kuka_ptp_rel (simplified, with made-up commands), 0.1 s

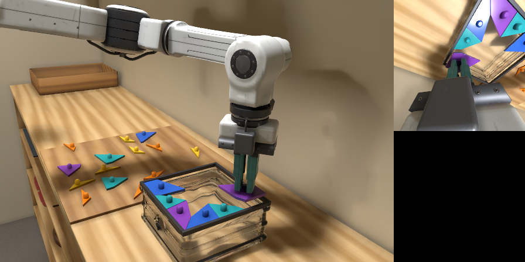R joints -3 79 89 71 -79 -87 71, 791 -337 122, 0 0 -100, -64 76 0, 11. Torso joints 441. Base. Camera 422 -757 440, 49 79 -37, 85 -52 2

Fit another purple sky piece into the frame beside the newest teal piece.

PTP_REL {A1 0.03, A2 -0.26, A3 0.09, A4 -0.18, A5 0.20, A6 0.20, A7 0.12}
GRIP(0.0)
